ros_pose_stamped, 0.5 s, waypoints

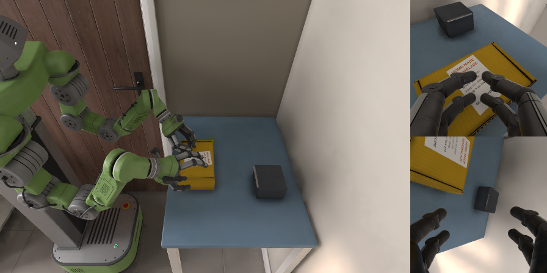R 604 -171 200, 75 34 -57, 53 23 82, 90, tips 19 -53 146, 18 53 147, -18 53 146, -18 -53 146. L 581 11 125, 62 -45 -64, -59 -81 0, 6, tips 19 11 147, 18 -11 146, -18 -11 147, -18 11 147. Base. Camera 626 -654 852, 2 71 -70, 100 -1 2
right_pose: {position: {x: 0.6040, y: -0.1707, z: 0.2003}, orientation: {x: 0.484, y: 0.743, z: 0.389, w: 0.249}}
right_gripper: {position: 0.0900}
right_thumb: {thumb_x: 0.0189, thumb_y: -0.0525, thumb_z: 0.1462}
right_index: {index_x: 0.0184, index_y: 0.0534, index_z: 0.1468}
right_middle: {middle_x: -0.0184, middle_y: 0.0530, middle_z: 0.1464}
right_ring: {ring_x: -0.0184, ring_y: -0.0530, ring_z: 0.1462}
left_pose: {position: {x: 0.5811, y: 0.0111, z: 0.1246}, orientation: {x: 0.862, y: -0.280, z: 0.402, w: 0.128}}
left_gripper: {position: 0.0063}
left_thumb: {thumb_x: 0.0186, thumb_y: 0.0113, thumb_z: 0.1467}
left_index: {index_x: 0.0184, index_y: -0.0109, index_z: 0.1465}
left_middle: {middle_x: -0.0184, middle_y: -0.0113, middle_z: 0.1468}
left_ring: {ring_x: -0.0184, ring_y: 0.0108, ring_z: 0.1466}
base: {forward: 0.0000, left: 0.0000, turn_left: 0.000}

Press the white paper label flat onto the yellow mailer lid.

right_pose: {position: {x: 0.6041, y: -0.1708, z: 0.2003}, orientation: {x: 0.484, y: 0.744, z: 0.389, w: 0.249}}
right_thumb: {thumb_x: 0.0189, thumb_y: -0.0527, thumb_z: 0.1462}
right_index: {index_x: 0.0184, index_y: 0.0533, index_z: 0.1469}
right_middle: {middle_x: -0.0184, middle_y: 0.0532, middle_z: 0.1463}
right_ring: {ring_x: -0.0184, ring_y: -0.0532, ring_z: 0.1461}
left_pose: {position: {x: 0.5903, y: 0.0720, z: 0.1565}, orientation: {x: 0.865, y: -0.242, z: 0.424, w: 0.116}}
left_gripper: {position: 0.0384}
left_thumb: {thumb_x: 0.0186, thumb_y: 0.0293, thumb_z: 0.1467}
left_index: {index_x: 0.0184, index_y: -0.0287, index_z: 0.1464}
left_middle: {middle_x: -0.0184, middle_y: -0.0289, middle_z: 0.1467}
left_ring: {ring_x: -0.0184, ring_y: 0.0285, ring_z: 0.1466}
